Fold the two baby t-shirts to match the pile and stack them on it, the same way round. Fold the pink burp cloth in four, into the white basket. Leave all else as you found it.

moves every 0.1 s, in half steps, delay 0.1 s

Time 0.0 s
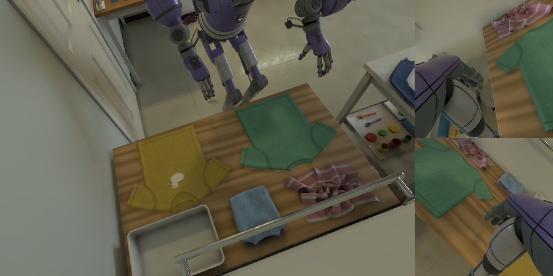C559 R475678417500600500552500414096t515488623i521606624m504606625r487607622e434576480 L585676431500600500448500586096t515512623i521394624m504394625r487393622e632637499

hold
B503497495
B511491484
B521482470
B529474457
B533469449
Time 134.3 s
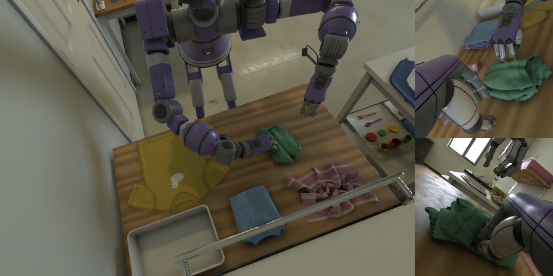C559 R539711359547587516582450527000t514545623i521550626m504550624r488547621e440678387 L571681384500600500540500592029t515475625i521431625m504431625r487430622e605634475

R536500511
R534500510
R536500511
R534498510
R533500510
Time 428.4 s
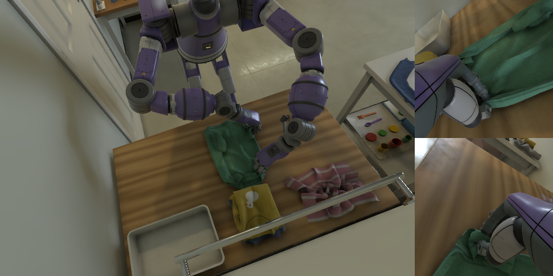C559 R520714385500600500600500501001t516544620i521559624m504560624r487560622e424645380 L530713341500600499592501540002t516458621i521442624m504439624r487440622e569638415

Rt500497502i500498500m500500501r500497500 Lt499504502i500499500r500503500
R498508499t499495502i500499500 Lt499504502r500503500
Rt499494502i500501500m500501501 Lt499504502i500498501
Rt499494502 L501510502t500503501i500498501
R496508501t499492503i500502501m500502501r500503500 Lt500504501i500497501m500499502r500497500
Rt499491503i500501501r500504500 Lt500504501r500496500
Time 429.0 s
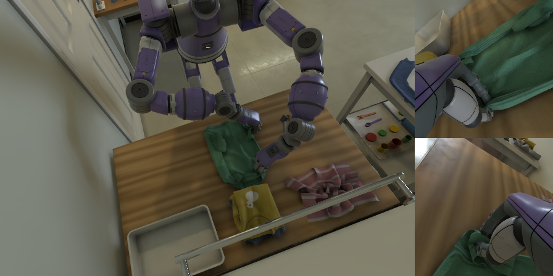C559 R520713385500600500600500501003t516542621i521561625m504560624r487558622e424645380 L530713341500600499592501540008t515464624i521442624m504439624r487442622e569638415

R494508498t499490503m500501501 L500508500t500504501r500496500
R494508498t500493502r500499500 Lt500501500r500499500
Rt500501501i500496499m500499500r500496500 Lt500492498i500501500m500499501r500503500
Rt501509497i500491497m500496498 L499510502t501485496i500505499m500501500
R496508499t502513495i500489496m500495498r500497500 Lt502481493i499508497m500502499
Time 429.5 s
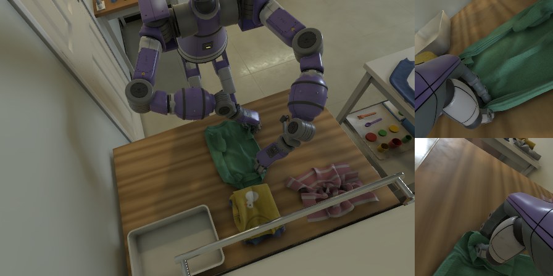C559 R519713385500600500600500501002t516542622i521558625m504560625r487558622e424645380 L530713341500600499592501540004t515460623i521443624m504440624r487442622e569638414

Rt502519491i499488495m500493497r500498500 L499508502t503477490i499512496m500505499r500502500
R498506499t502519491i499487495 Lt503479490i499512495m500505499
R496506499t503522489i499485494m501494498 Lt503476488i500514495m500505499
Rt503523489m501494498r500499500 L500510500t503475487i500515494m501506498r500502500
R496508499t503523488i499483493m501493497 Li499516494
R496508499r500498500 L499508502t503474487m500506498
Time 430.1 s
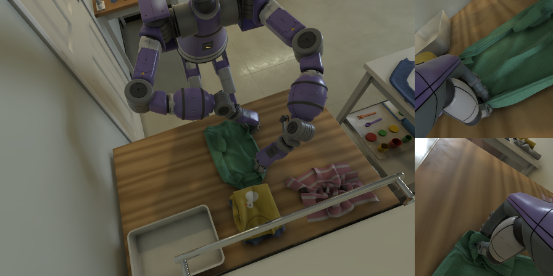C559 R519713385500600500600500501000t516544621i521558624m504558624r487556622e423645380 L530713341500600499592501540000t516457622i522443624m504443623r487444622e568638414

Rt503523488m500492497 Li498516493m500506498r500501500
Rt504523488 L500510500i500517493m500506498
Lt504474486r500501500
R497508497i501482493
Lt502473486m500506498r500501500
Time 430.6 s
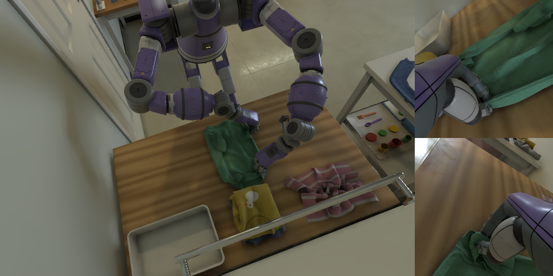C559 R519713385500600500600500501000t515544621i519559625m504557624r487554622e423645380 L530713341500600499592501540000t517457622i523443625m504445623r487446622e568638414

R496508499t504524488
Rr500499500 Lt502473486i496517493
Ri497481492m501492497 Li496518493r500501500
hold
Li499519492
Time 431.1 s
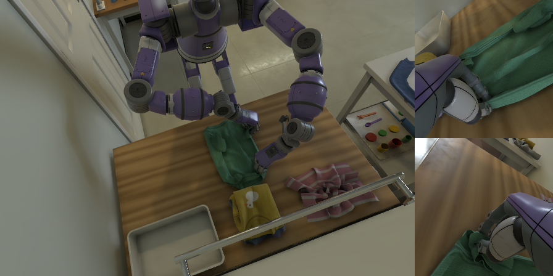C559 R518713385500600500600500501000t516546621i523559625m504556624r487554622e423645380 L529713341499600499592501540000t516456622i521443625m504446623r487447622e568638414

L502510501t504472486m501505498
hold
Li498519492r500501500
Lt503472485
hold
hold
hold
hold
L502510501
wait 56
R498504499 L502506501
R498498499 L502502501
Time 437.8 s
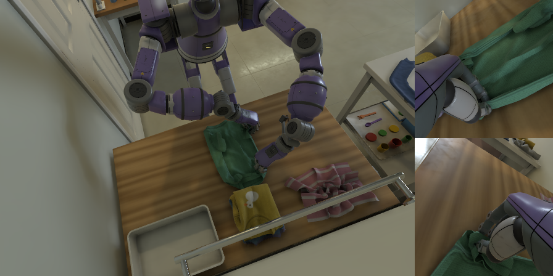C559 R518713385500600500600500501000t516545621i523559625m504556624r487554622e423645380 L529713341500600499592501540000t515456623i519442625m504446623r487448622e568638414

R498488499500498500500 L500496500502500499500
R496480499r500499500 L498488499
R496474499500496500500 L496482499
R494472498500494500500 L494480498502500499500
R489474497501492498500 L492482498
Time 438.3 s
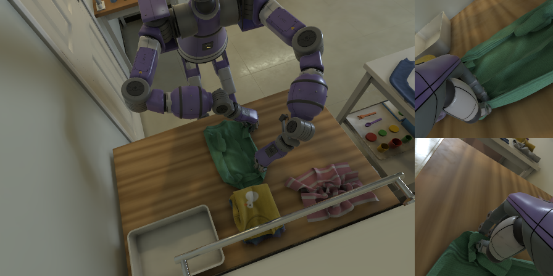C559 R518709385500600500600500503000t516545621i523559625m504556624r487553622e422643380 L529710341500600500592500540000t515456623i518442625m504446623r487448622e568636414

R481476494501490496500 L489484497501500498500
R476478491501488496500 L485488495501500498500
R474482490501488496500 L483490495501500498500
R471488491502488494500 L481492494501500496500
R471494491502486494500 L481494492501500496500
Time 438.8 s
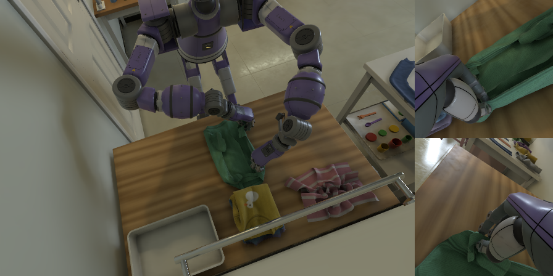C559 R512703383503600501599497513000t516545621i523559625m504556624r487553622e415640381 L525707340502600501592498540000t515456623i518442625m504446623r487448622e566633413

R470496489500486494500e467504511 L480496492501500496500
R470500489502486492500e469506512 L480498492501500496500
R470504489502488492500 L481500492501500496500
R470506489502490494500 L481504494502500494500
R470510489502490494500 L481506494
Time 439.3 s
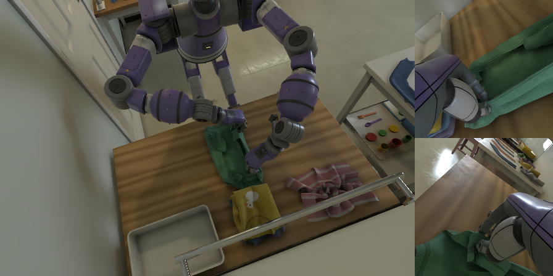C559 R504703380510599503596490525000t516545621i523559625m504556624r487553622e407642384 L521706338506600503592494540000t515456623i518442625m504446623r487448622e561632410

R474514490502490494500 L483506495501500496500
R474516490502490494500 L483510495503500497500
R475518492501490496500 L483510495
R480518492501490496500 L485510495501500498500
R483518495501490496500 L489510497
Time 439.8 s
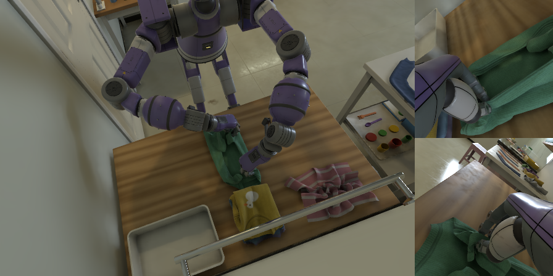C559 R498707378514599505593485533000t516546621i523559625m504556624r487553622e401648387 L516708336509600505591490539000t515456623i518442625m504446623r487448622e555634408

R487514496 L490510497501500498500
R490510497502496499500 L492508498
hold
hold
R500500500
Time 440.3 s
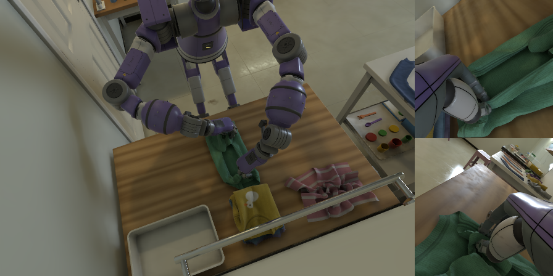C559 R495709377516598507591483537000t517546621i523559625m504556624r487553622e400651388 L514710336510599505591489539000t515456623i518442625m504446623r487448622e552635407

hold
R498500499 Lt505473485
R496500499498500499500t501515493i497486495m500496498r500503500 L496500499t503481491i502514495m500503499r500497500
R492500498t500501500i497494498m500500499r500505500 L493498496t501496498i502506498m500499501r500495500
R489498497t499486503i498504500m500507501r500511500 L487498496t500511502i502496500m500492502r500492499
R485498495500498500500t499488503i499501500m500504501r500505500 L481498494t499514501i500495500m500492501r500491500
R483498495t500483502i500506500m500508501r500507500 L480498492498500499500t499514501i500494500m500493500
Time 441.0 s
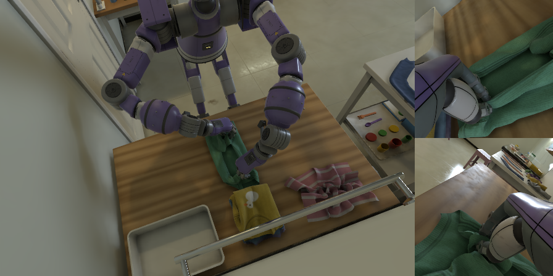C559 R494709376516598506591483537001t515542622i521559625m504558624r487558622e399651389 L513709335510599505591489539000t516458623i521443625m504443625r487444621e550635406

R483496495t500494501i500502500m500502500r500502500 L481498492t500505500i500499500m500499500r500498501
R487492496t500496500i500504500m500503500r500504500 L487494496t500502500i500499500m500499500r500498500
R492490498499502502500m500502500 L494490498i500498500m500499500r500498500
R497484497t500499500 L498484499499498502500i500498500
R497478497499504504500t500498500i500502500m500502500r500502500e497480497 L498480501499498504500t500502500i500498500m500498500r500498500
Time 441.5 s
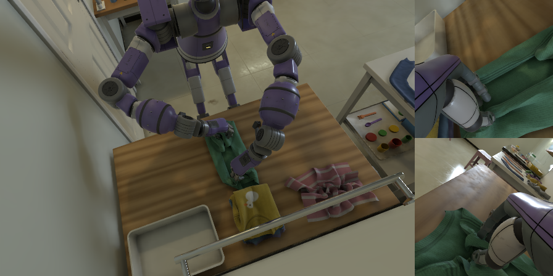C559 R490707375516599506591483538020t515529624i521564625m504564625r487565622e396650390 L509708334510599504591489539018t515470624i521437625m504437625r487437622e547635405

R497476497t500499500i500501500e497478497 L499478502499498504500
R499478498499504504500t500499500i500501500 L499478502i500499500r500499500
R501482498 L499482502499500502500
R501486498 L499486502499500502500
L500492500
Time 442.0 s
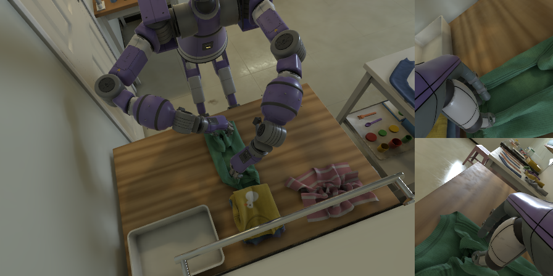C559 R489702374513599505593486535024t515528624i521566625m504566625r487567622e395645390 L508702334507600503591492541022t515472624i521435625m504435625r487435622e550631406

hold
R500500500
hold
L502500501500498500500i500499500m500499500r500499500
R497498495499504502500 L511498505499496502500
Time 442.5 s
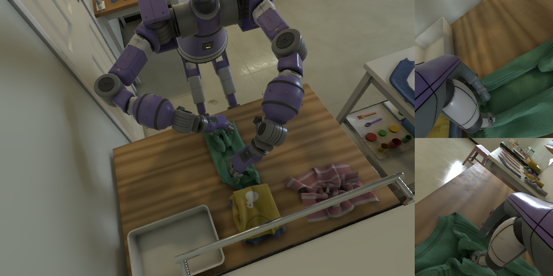C559 R489701374513599505593486535024t515528624i521566625m504566625r487567622e395645390 L508702334507600503591492541022t515472624i521435625m504435625r487435622e550631406

R495496490499508504500t500499500i500501500m500501500r500501500 L521494513499494502500t500502500i500498500m500498500r500498500
R493492481499512504500 L533492522499492504500i500499500
R490492476499516504500t500498500i500502500m500502500r500501500 L542488527496490505500t500502500i500498500m500498500r500498500
R491492468498520506500i500501500m500501500 L549488532496488505500i500499500
R495492463498522506500i500501500m500501500r500501499 L550488534498486506500t500502500i500499500
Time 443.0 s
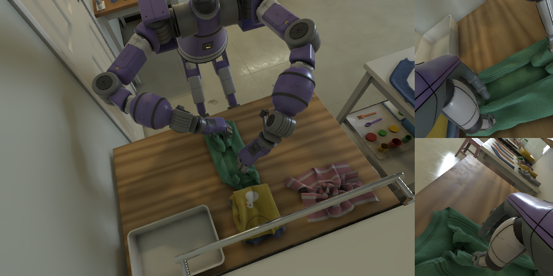C559 R488699370510599503596489525026t515526624i521568625m504568625r487568622e394643390 L516700339504600501588496548026t515474624i521433625m504432625r487432622e561626410

R501494461498524506500t500499500 L545494532499484504500i500499500m500499500r500499500
R508496459498526506500i500501500m500501500r500501500e514482489 L539496529499486504500
R513498456500526506500 L536498526499486502500
R516500453500526506500t500499500r500501500 L535500523499486502500i500499500m500499500r500499500
R521502452500526506500 L527502521499488502500
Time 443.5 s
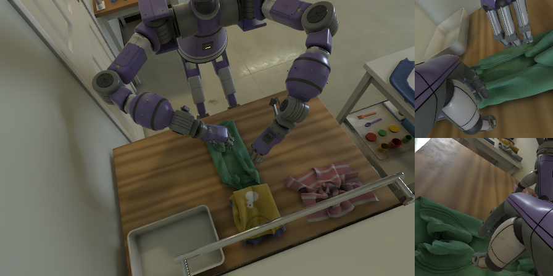C559 R489698358505600501600495503029t515525624i521569625m504569625r487569622e397640388 L527698347501600500581500559029t515475624i521431625m504431625r487431622e574620420

R524502449498526506500 L526502518499488502500
R525502451498524506500 L523504515500488500500
R523502457499522504500 L515504511500490500500
R521502467499518502500e529490488 L508504509500494500500
R516502476499512502500 L505502506500496500500
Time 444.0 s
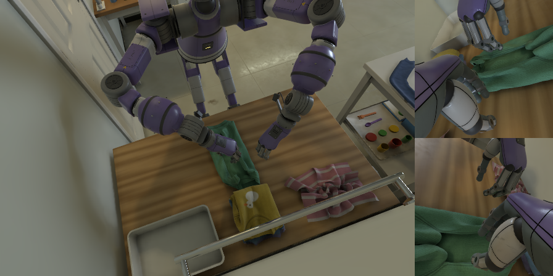C559 R496699345500600500598500479029t515525624i521569625m504569625r487570621e408638383 L532699351500600499574501568030t515475624i521431625m504431625r487430622e579616425

R508502488
hold
hold
hold
B501498501
B506492503
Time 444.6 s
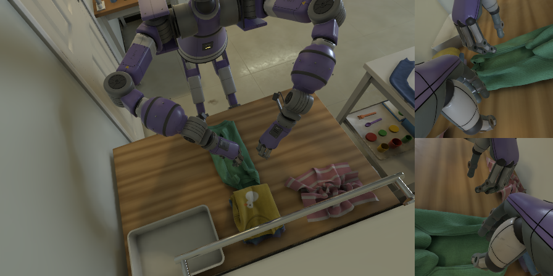C559 R497699344500600500597500477029t515525624i521569625m504569625r487570621e409637382 L533699352500600499573501568030t515475624i521431625m504431625r487430622e579615425

B512484507
B517477510
B521471512
B522470513
B522470513
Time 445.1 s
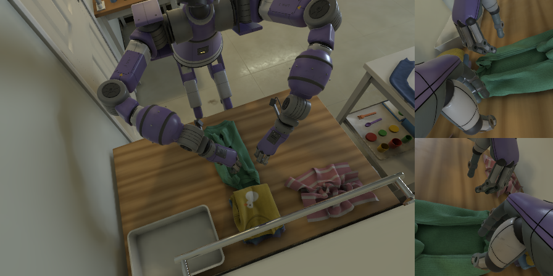C559 R494699336499600500598500480029t515525624i521569625m504569625r487570621e405637372 L529699345500600499571501570030t515475624i521431625m504431625r487430622e574615419

B519474512
B515479509
B509487506
hold
L503498503
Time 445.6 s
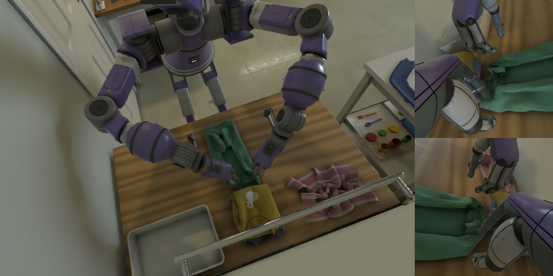C559 R489699324500600500599500484029t515525624i521569625m504569625r487570621e400637357 L525700334500600500569500573030t515475624i521431625m504431625r487430622e567615411

hold
hold
hold
hold
hold
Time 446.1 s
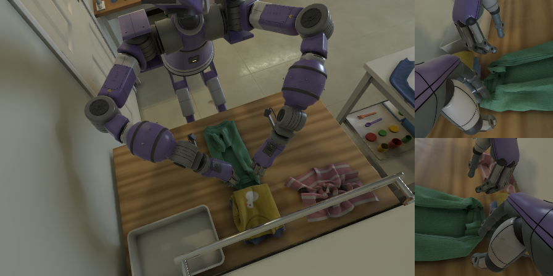C559 R490699324500600500599500484029t515525624i521569625m504569625r487570621e400637357 L525699335500600499569501573030t515475624i521431625m504431625r487430622e567616411

R502502501500498500500 L496502499
R504506501500494500500 L492506498500502500500
R506512502500490500500 L488512498500504500500
R507516504500490500500 L484516497500506500500
R507520504500488500500 L484520497500506500500
